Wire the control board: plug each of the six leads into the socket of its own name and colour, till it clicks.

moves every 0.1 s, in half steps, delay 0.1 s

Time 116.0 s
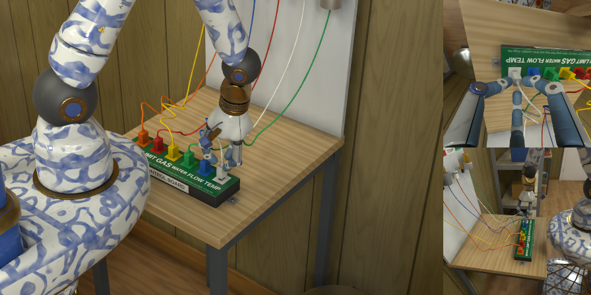C534 R501723567488598517458480589019t500483647i515509647m484509647e472590547

R495500506481530491500t500506500i495497500m504497500
R494502505481528491500i495497500m505498500
R498502504484526492500t500502499i498499499m501500499
R498506504488520494500t500505497i493496496m506497497
R498512501492512496500t500500499i499500500m503499500
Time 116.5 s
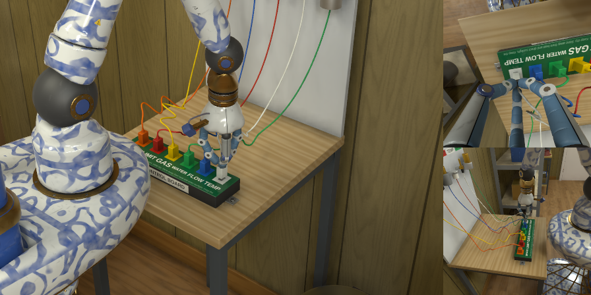C534 R500723568499600502484498599005t500491646i509505647m489506646e463589558

R500514500t500499501m502499501
R497518500t500502499i497498498m503498498
R499522498t500506498i492496496m507496496
R500524500t500507497i491495495m508496495
R498520501t500507497i491495495m509495495
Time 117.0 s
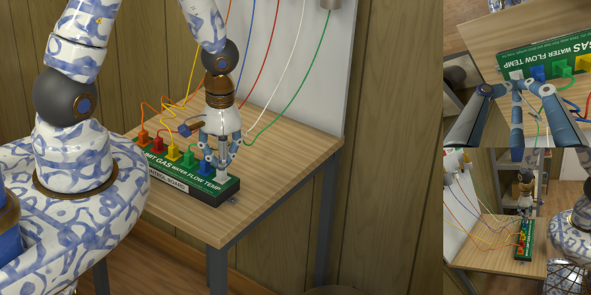C534 R500726568501600500488501599001t500493645i507504645m491505645e465591560

R500522503i490494494m510494494
Rt500508497i489494494m511493494
Rt500509496i488493493m512493493
Ri487493493m513492493
Rt500510495i486492492m514492492
R500520503i486492491
R500516503t500502498i494497496m506496496
R500508503t500486501i510506500m492504500
R500492503t500476502i520512502m482510502
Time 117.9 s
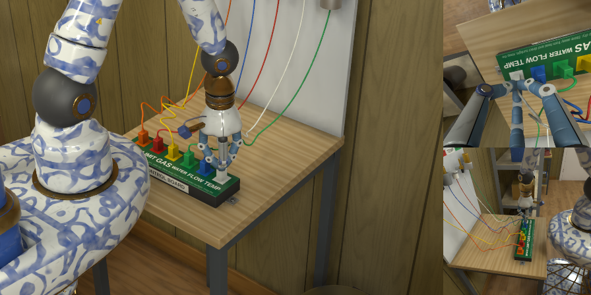C534 R500726568501600500488501599002t500491644i507503644m491505644e465591560

R500472500t500475503i522514503m480512503
R502448496i515509502m486508502
R503434493t500495500m494503500
R498426484i502501500m499501500
R491424474t500501500
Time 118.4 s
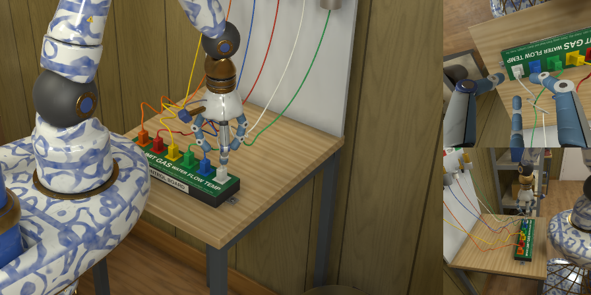C534 R500715567501600500487500599049t500467647i528516647m472516647e457586555

R486426463
R482432458
R484448465
R490466475
R496484488
